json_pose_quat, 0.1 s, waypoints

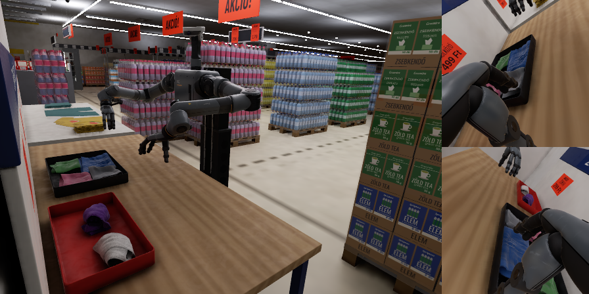R 506 -196 181, 5 20 -98, 23 95 21, 96, tips 17 -11 123, 29 105 124, 6 104 125, -18 105 121. L 465 336 156, 8 -18 -98, -44 88 -20, 96, tips 17 10 123, 29 -101 125, 6 -104 125, -18 -105 121. Base. Camera 914 1365 537, -59 -75 -29, -79 61 4
{"right": {"position": [0.506, -0.196, 0.181], "rotation": [0.012, 0.118, 0.987, 0.104], "gripper": 0.096, "thumb": [0.017, -0.011, 0.123], "index": [0.029, 0.105, 0.124], "middle": [0.006, 0.104, 0.125], "ring": [-0.018, 0.105, 0.121]}, "left": {"position": [0.465, 0.336, 0.156], "rotation": [0.020, -0.227, 0.969, -0.099], "gripper": 0.096, "thumb": [0.017, 0.010, 0.123], "index": [0.029, -0.101, 0.125], "middle": [0.006, -0.104, 0.125], "ring": [-0.018, -0.105, 0.121]}, "base": [0.000, 0.000, 0.000]}

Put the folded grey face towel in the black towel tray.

{"right": {"position": [0.496, -0.218, 0.181], "rotation": [0.010, 0.125, 0.987, 0.103], "thumb": [0.017, -0.013, 0.122], "index": [0.029, 0.106, 0.124], "middle": [0.006, 0.107, 0.125], "ring": [-0.018, 0.107, 0.121]}, "left": {"position": [0.461, 0.335, 0.158], "rotation": [0.019, -0.227, 0.969, -0.098], "thumb": [0.017, 0.013, 0.122], "index": [0.029, -0.106, 0.124], "middle": [0.006, -0.107, 0.125], "ring": [-0.018, -0.107, 0.121]}}
